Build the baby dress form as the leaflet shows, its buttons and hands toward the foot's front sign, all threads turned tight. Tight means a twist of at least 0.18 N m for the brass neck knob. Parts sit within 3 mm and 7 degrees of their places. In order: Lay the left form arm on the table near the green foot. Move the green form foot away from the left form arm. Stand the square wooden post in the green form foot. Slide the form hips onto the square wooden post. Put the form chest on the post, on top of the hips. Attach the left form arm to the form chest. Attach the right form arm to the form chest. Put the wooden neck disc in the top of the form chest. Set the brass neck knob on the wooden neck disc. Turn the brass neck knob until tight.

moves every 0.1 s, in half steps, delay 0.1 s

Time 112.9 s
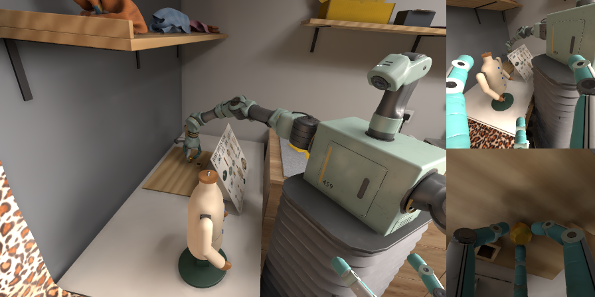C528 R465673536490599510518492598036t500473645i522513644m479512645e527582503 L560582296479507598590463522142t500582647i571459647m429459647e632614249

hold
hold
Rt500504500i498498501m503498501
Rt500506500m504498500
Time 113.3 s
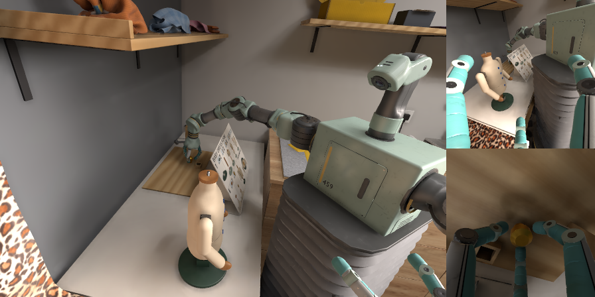C528 R465674536490599509518493598043t500470647i525515646m474515646e526582503 L560582296479507598590463522142t500582647i571459647m429459647e632614249

Ri496497500m504497500
Rt500505500i495497500m505497500
Rt500505500i495498500
Rt500501500i495498500m502499500
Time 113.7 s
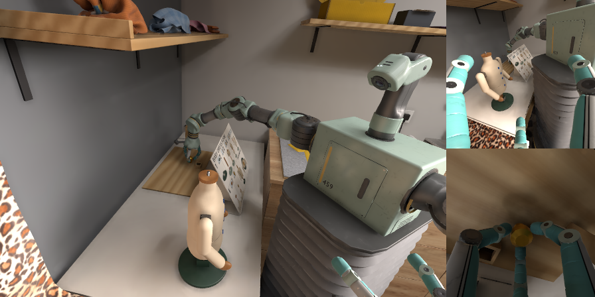C528 R465674536490599509518493598033t500477647i522512647m479512647e526582503 L560582296479507598590463522142t500582647i571459647m429459647e632614249

Rt500504498i495497497m505497497
Rt500508496i490494495m511494495
R503496499t500513494i486491492m516491492
R502484494t500512495i486492493m515492493
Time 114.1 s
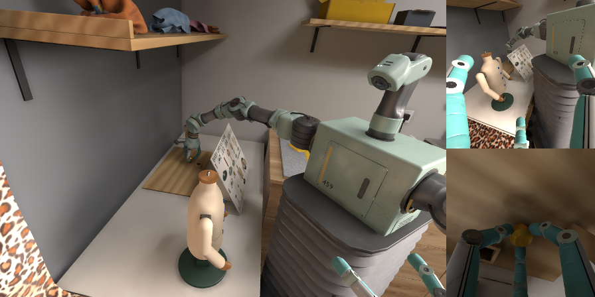C528 R465674536490599509518493598029t500478646i520511646m480511647e526582503 L560582296479507598590463522142t500582647i571459647m429459647e632614249

R500470483
R497460454503500499500
R494456424504500500500
R490450392506500500500
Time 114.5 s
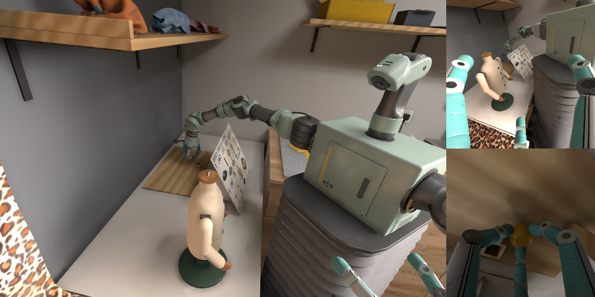C528 R464670532491599510518492598029t500479646i520511646m480511646e529581505 L560582296479507598590463522142t500582647i571459647m429459647e632614249

R490446375506500500500
R492442365506500500500
R495442362506500500500
R500438362
